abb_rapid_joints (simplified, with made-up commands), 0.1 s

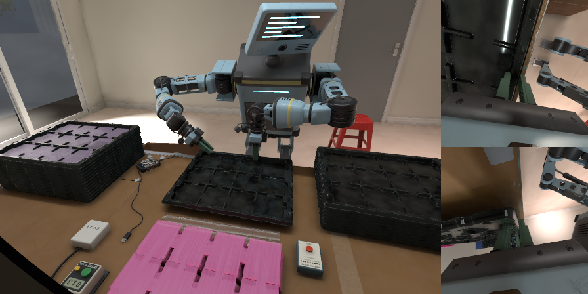R joints 104 84 -94 123 127 -48 -77, 376 -252 51, 0 77 -64, -100 -1 -1, 19. L joints 119 8 -96 110 84 -86 11, 378 -34 44, 0 1 -100, -100 1 0, 19. Torso joints 315. Camera 1316 62 560, -86 -24 -45, -25 97 -3
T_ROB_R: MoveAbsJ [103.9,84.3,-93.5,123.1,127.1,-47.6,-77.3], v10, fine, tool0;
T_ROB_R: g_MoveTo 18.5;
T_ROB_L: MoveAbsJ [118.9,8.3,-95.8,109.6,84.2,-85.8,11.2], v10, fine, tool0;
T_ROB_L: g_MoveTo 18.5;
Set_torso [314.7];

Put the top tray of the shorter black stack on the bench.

T_ROB_R: MoveAbsJ [102.2,83.8,-94.3,121.6,127.6,-46.6,-80.3], v150, fine, tool0;
T_ROB_R: g_MoveTo 0.0;
T_ROB_L: MoveAbsJ [118.2,6.6,-97.7,107.8,82.5,-83.9,11.0], v150, fine, tool0;
T_ROB_L: g_MoveTo 0.1;
Set_torso [313.8];
